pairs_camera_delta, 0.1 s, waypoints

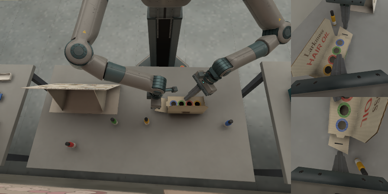R 49 43 1017, -2 36 93, -4 93 -36, 0. L 232 7 1004, -46 55 69, -44 -82 36, 0. Base. Camera 1858, -6 -37 -93

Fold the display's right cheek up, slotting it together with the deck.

R: position x=+35 y=-10 z=-27 rotation rx=-0.7 ry=+12.4 rz=-4.7 | L: position x=+0 y=+2 z=+6 rotation rx=+0.4 ry=+0.3 rz=+0.0 | base forward=+0 left=+0 turn_left=+0.0
